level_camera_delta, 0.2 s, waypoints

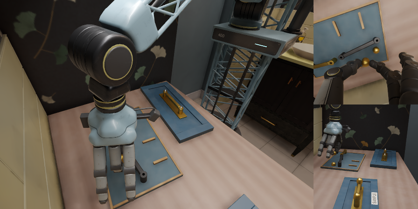R -82 375 249, 0 100 0, 13 0 -99, 20, tips 0 -24 176, 30 100 174, 0 19 178, -30 98 176. Base. Camera 461, 3 61 79, 100 -5 0

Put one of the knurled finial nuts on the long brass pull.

R509486525495493504485t500507498m500489496r500500500 B500500500
